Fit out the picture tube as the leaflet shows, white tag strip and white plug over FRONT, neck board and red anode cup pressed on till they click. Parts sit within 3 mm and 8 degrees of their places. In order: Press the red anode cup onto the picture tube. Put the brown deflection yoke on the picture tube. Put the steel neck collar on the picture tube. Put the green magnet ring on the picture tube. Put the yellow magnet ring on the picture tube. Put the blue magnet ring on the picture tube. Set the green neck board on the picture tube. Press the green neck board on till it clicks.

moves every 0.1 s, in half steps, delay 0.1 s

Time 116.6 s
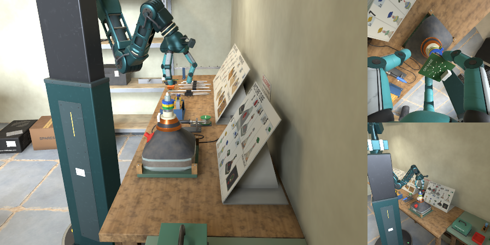C521 R490568524498600491400498493066t500452652i534519653m467519653e444557566

R493510483520526496500
hold
hold
hold
R498508501
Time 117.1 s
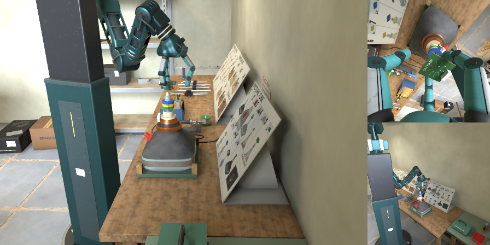C521 R489570522500600500400500505066t500452652i534519653m467519653e443556564

R495518503
R495522503
R498518501
R500514500
R500514500
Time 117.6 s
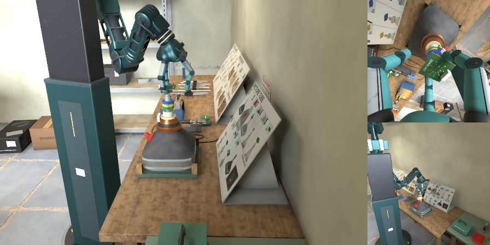C521 R488574523500600499400500505066t500452652i534519653m467519653e442558566

R500512500
R500510500
R500506500
hold
R502502501
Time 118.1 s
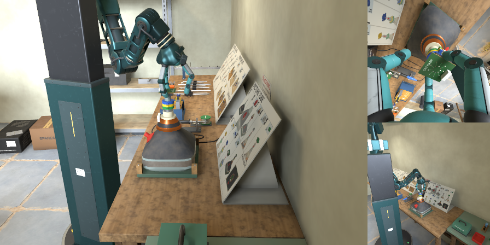C521 R488576522500600499400500505066t500452652i534519653m467519653e441558567

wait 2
Ri497498500m502499500
Ri499499500m501500500
R500500500t500499500i500500499m501500500
Rt500498500i500500499m500500499
Rt500497500i501500500m499501500
Ri501501500
Rt500499500m499501500
R499498502t500502500
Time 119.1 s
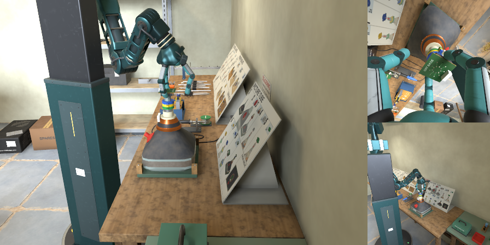C521 R488576522500600499400500505072t500449652i537521653m465520653e441558567

R499496502t500503500
R500486500t500504500
R500476500
R500470500
R500472500i504502500m495503500
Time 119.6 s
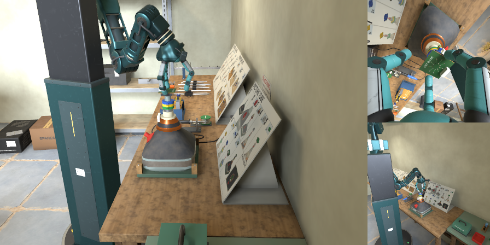C521 R488573522500600499400500505071t500453652i537521653m464521653e442558566

R494476500i503502500m496502500
R485484500
R481492501502500501500
R481494501
hold
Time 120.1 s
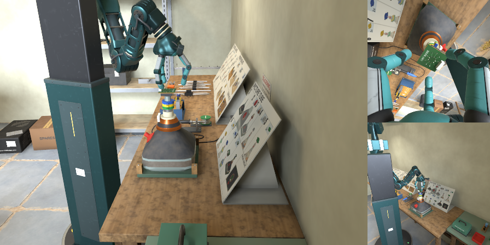C521 R485568522500600500400500505075t500454652i540523653m461523653e442556564

R496500501
hold
R500500500
Rt500511500i490494499m509495499
Rt500524503i485491503m515492503
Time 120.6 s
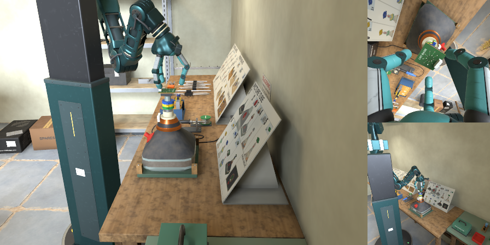C521 R484568523500600500400500505071t500456652i538522653m462522653e442556563

Rt500522503
Rt500525499i485492502m515492502
Ri482489497m518489497
Ri484491497m516491497
hold
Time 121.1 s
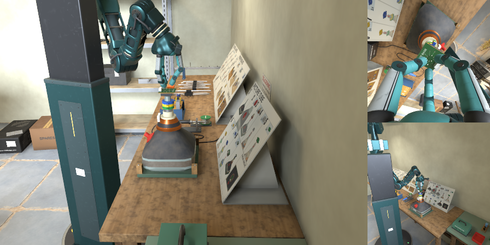C521 R484568523500600500400500505011t500489653i513508654m487508654e442556563

hold
hold
hold
R500512500
R500524500
R500526500
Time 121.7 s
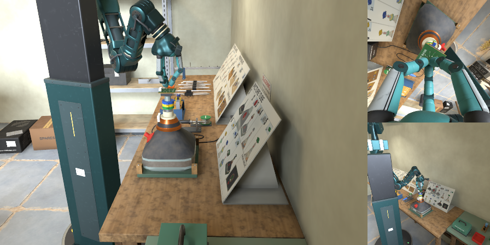C521 R484570522500600500400500505004t500490653i509505653m491505653e441557564

R500518500
R500514500
R500516500
R500522500
R500526500i500500499m501500500
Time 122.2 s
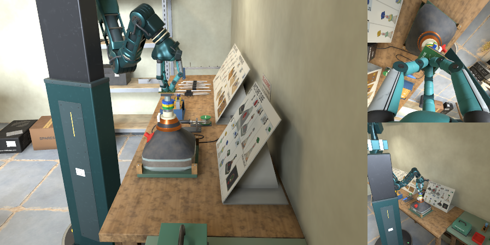C521 R484573522500600499400500505004t500490653i509505653m491505652e440558566

R500530500
R500534500t500499500
Ri500500501m501499501
R500532500
hold
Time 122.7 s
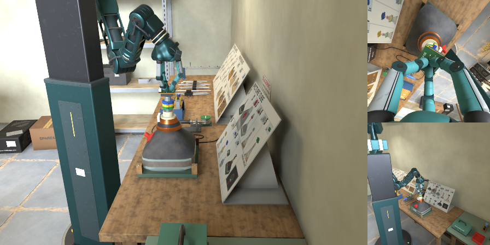C521 R484573522501600499400501505004t500490652i509505652m491505652e440558566

Rt500500502m500500502
R500530500i500500502
R500520500t500499503i500500503m500500503
R500510500
R500500500i501501502
R500492500t500498500i502501500m498501500
R500480500t500499498i501501498m499501498
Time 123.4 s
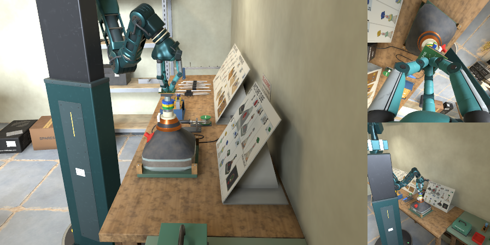C521 R484572522500600500400500505003t500490654i508505654m492505654e440558565

R499472502
R499480502i500500499m500500499
R500492500
hold
hold
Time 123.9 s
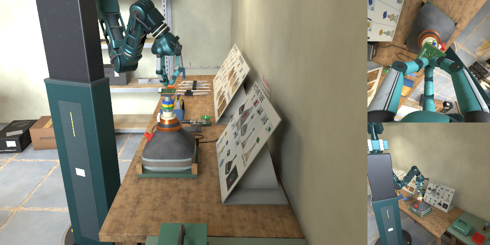C521 R484568522500600500400500505004t500489652i509505652m491505652e442556563

R505466504494500492500t500497500i503502500m497502500
R510430507488500484500t500491500i508504500m492504500
R519416512485500481500t500486500i512507500m488507500
R526424516484500483500t500484500i515509500m485508500
R536432519484500483500t500483500i516509500m484509500
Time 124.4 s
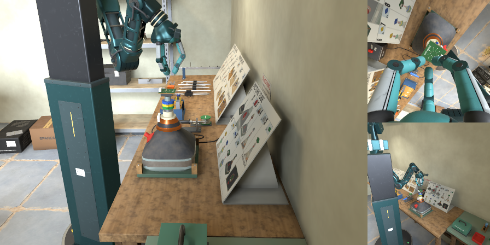C521 R487557523509599493401509504020t500481652i515509652m484509652e443554561

R542440521485500481500t500485500i514508500m486508500
R546450522485500481500
R546460522486500483500t500496500
R529478515493500489500
R511494505
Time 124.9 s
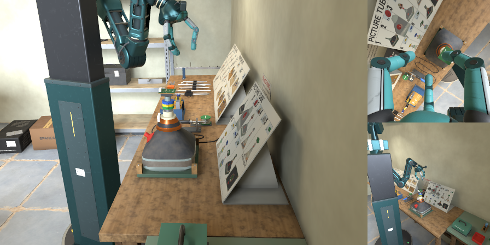C521 R498542529525595479403526502061t500461652i533519652m467519652e450552562

hold
hold
R500500500
hold
hold
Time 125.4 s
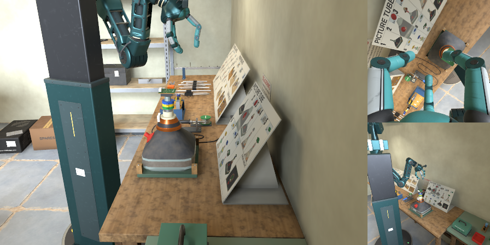C521 R500541529526594479404527502062t500461652i534520652m466520652e451552562

hold
hold
hold
hold
hold
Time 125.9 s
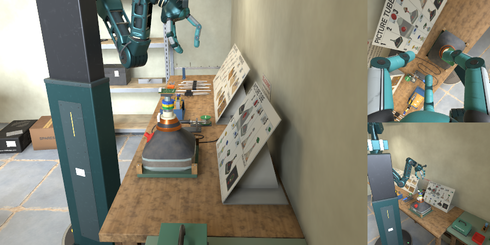C521 R500541529526594479404527502062t500461652i534520652m466520652e451552562

hold
hold
hold
hold
hold
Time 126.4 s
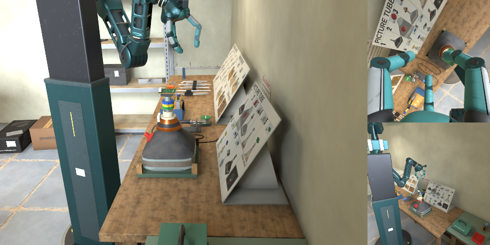C521 R500541529526594479404527502062t500461652i534520652m466520652e451552562

done
